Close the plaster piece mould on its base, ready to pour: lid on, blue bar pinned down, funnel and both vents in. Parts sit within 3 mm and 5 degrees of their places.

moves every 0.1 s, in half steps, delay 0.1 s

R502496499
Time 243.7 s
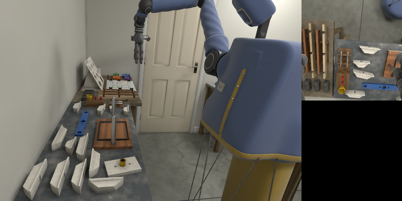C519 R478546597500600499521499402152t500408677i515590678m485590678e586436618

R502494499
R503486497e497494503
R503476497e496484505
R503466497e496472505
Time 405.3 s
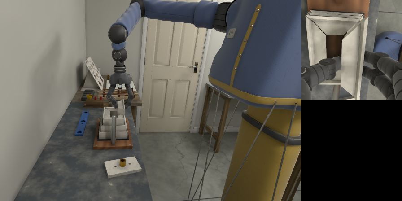C519 R467595494506600501598494519028t500475675i515525677m485525678e478463589

hold
R502506499501500496500
R504518499502500492500
R504534499
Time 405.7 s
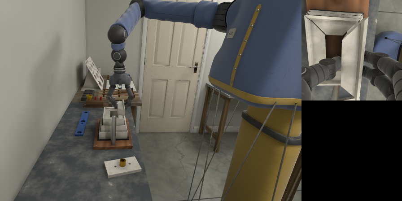C519 R467596494508600501598492519028t500475675i515525677m485525678e478463589

R502542499501498498500
R502542499
R499534498500500500500
R501524498
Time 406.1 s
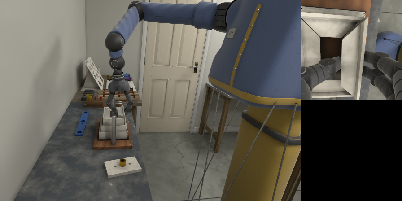C519 R467606494510599502598489519028t500475675i515525677m485525678e476470586

R502514499
R502504499
hold
hold
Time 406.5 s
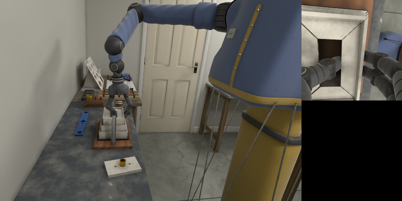C519 R467609494510599502598490519028t500475675i515525677m485525678e475472586

hold
R503498497t500512496i500489497m500489497e499494502
Rt500499500i500499500m500499500
R502496499t500499500i500501500m500501500
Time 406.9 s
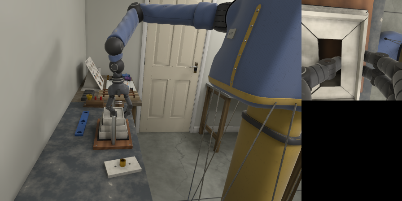C519 R467609494510599501598490519029t500474676i515525678m485525678e475471585

Rt500498500i500503500m500503500
Rt500497500i500504500m500504500
Rt500494500i500506500m500507500
hold
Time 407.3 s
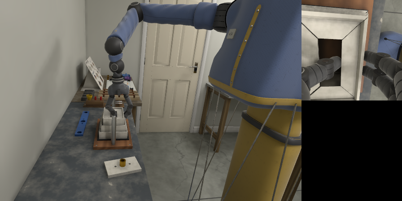C519 R467609494510599502598490519036t500470676i515529678m485529678e475471585

hold
Rt500498501i500502500
hold
R502494499
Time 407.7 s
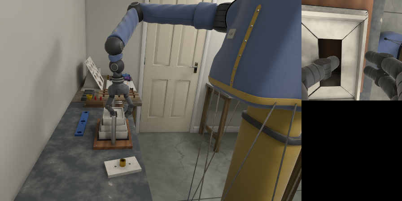C519 R467609494510599502598490519046t500465676i515533678m485534678e475471585

R502488499
R502476499
R502466499
R503464497
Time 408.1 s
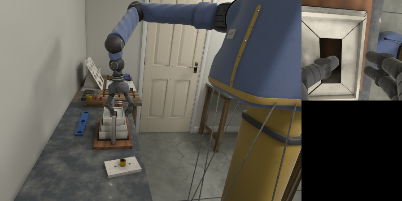C519 R467606494510599502598490519046t500465677i515533678m485534678e476470586

R503472497
R502482499
hold
hold
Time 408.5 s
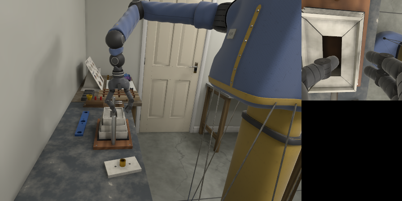C519 R467601494510599502598490519046t500465677i515533678m485534678e476467587

hold
R505486495t500505500i500495500m500494500
R513476489
R532470469499500502500t500501500i500499500m500499500
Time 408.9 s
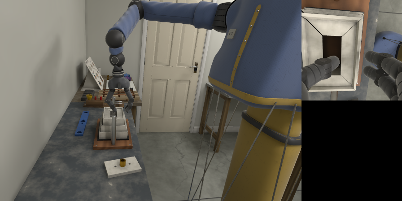C519 R467600493510599502598490519041t500467677i515531678m485531678e476466587

R553476446499498504500t500507498i500495499m500495499e483492470
R564486422499498504500t500501500i500499500m500499500e469500439
R567498403499498504500t500506499i500496499m500495499e459508418
R562512391499498504500t500498500i500500501m500501500e454522398
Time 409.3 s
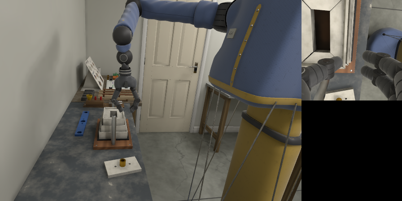C519 R478596481508600501598492520034t500472676i515528678m485528678e473464580

R551518388499498504500t500499500m500501500e456526392
R537524384499500504500e459530380
R527528385498500506500e467532382
R514534384498498506500e473536384
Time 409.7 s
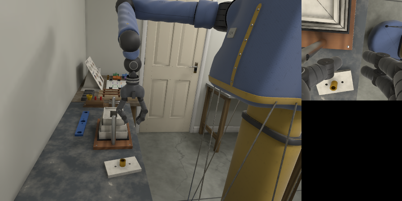C519 R487600457505600501598495521034t500471676i515528678m485528678e462469554

R502538384e480540388
R487538384497498503500
R483552393496498505500
R475550412
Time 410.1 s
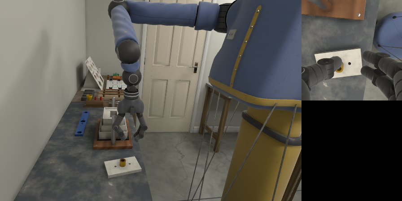C519 R486610433502600500597498523034t500471676i515528679m485528678e457477528

R477550433499500504500e501538438
R484540460499500504500e502528465
R495528482e501520488
R499516498
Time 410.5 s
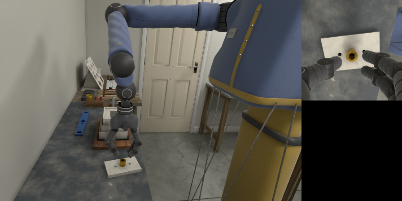C519 R482620420500600500597500523034t500471676i515528679m485528678e457485513

hold
hold
hold
R502506499
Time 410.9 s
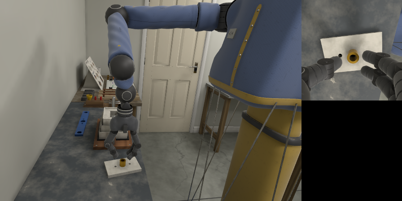C519 R481621420500600500597500523034t500471676i515528679m485528678e457486513

R502516499
R502528499
R501532498
R502528499
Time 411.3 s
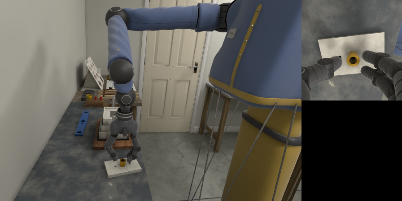C519 R481625420500600500597500523034t500471676i515528679m485528678e457488513

R502520499
hold
hold
R502498501
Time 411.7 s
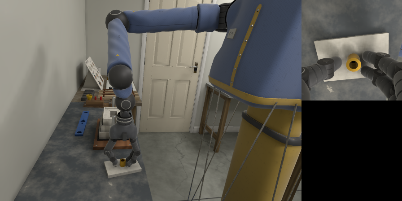C519 R481629420500600500597500523034t500471676i515528679m485528678e458492512

hold
R502498499
hold
Rt500504500i500494499m500496500
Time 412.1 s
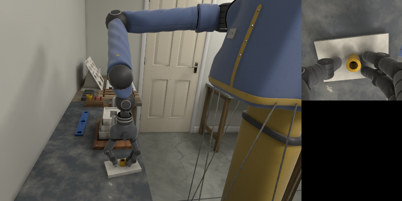C519 R481629420500600499597500523034t500471676i515528679m485528678e458492513

hold
Ri500494499m500495500
Rt500504500i500495500m500496500
Ri500496500m500496500
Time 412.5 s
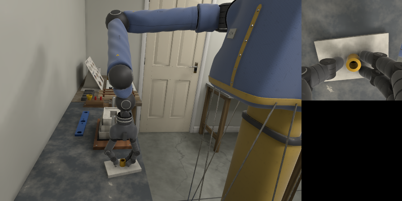C519 R481629420500600499597501523025t500475676i515522678m485524678e458492513

Rt500504500i500496500m500496500
Rt500504500i500496500m500496500
Ri500496500m500496500
Rt500499500i500499500m500500501
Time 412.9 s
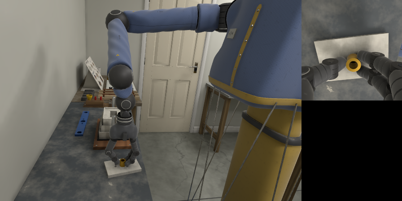C519 R481629420500600499597500523017t500479676i515518678m485519678e458492513

Rt500506498i500495498m500495498
Rt500513495i500490496m500490496
Rt500518492i500486494m500486494
R502492499
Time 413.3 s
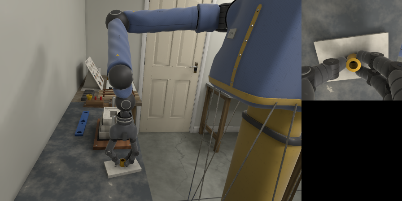C519 R481629420500600499597500523014t500481676i515517678m485517677e458492513

R502480499t500517493i500485494
R502460499m500488496
R502438501500498500500t500516494e495456509
R501412502500496500500e494436513
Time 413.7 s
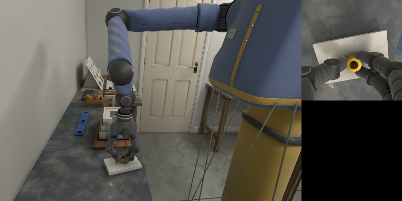C519 R481624420500600499597501523012t500482675i515517677m485517677e458490513

R498392506500492500500e496426522
R498384514501486498500
R493382523501480498500
R490388535502474501500e504416551
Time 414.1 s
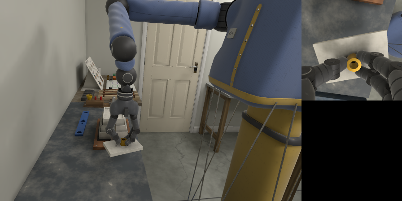C519 R481602423500600499595501530012t500482675i515517677m485517677e457474518

R484392548502470501500e509412563
R479404565502462499500e514424577
R475420582502456499500e518434597
R469442595500450500500e525450611
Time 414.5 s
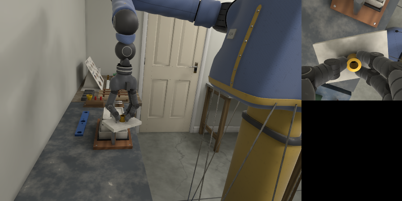C519 R477582435499600499585501553012t500482675i515517677m485517677e459457531

R469464603500446500500e529466616
R466482607502444501500e530482613
R467500607502446501500e533496611
R466514607502446501500e535504604
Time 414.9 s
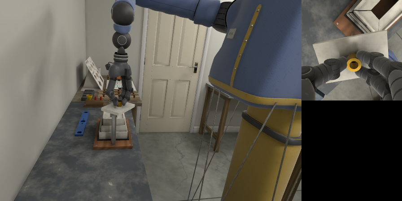C519 R469576457499600499558502581012t500482675i515517677m485517677e465449554

R467524607502446501500e537510602
R469532601500446500500e538516592
R471542596500448500500
R475548580500454500500
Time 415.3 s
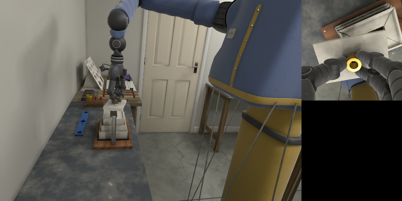C519 R462582479500600498522502597012t500482675i515517677m485517677e472450576

R483548560502462501500
R490538535501474502500
R496528515
R501516502
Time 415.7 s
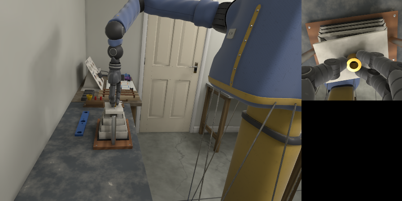C519 R458592491500600498499502600012t500482675i515517677m485517677e477456586

R504504499500500500500
hold
hold
hold
